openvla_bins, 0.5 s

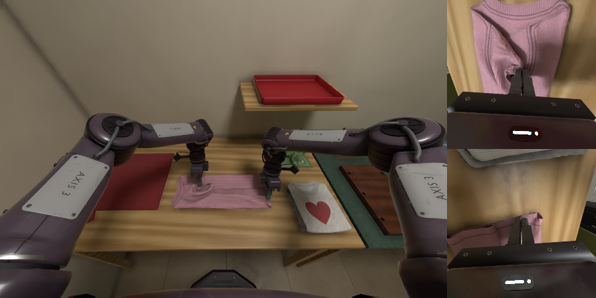R 197 208 661, 0 90 43, 0 43 -90, 2. L -113 160 703, 0 90 43, 0 -43 90, 2. Base. Head 0 45. Camera 641, 0 -70 -71

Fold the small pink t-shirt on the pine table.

128 128 128 128 128 128 9 127 128 128 128 128 128 0 128 128 128 128 128
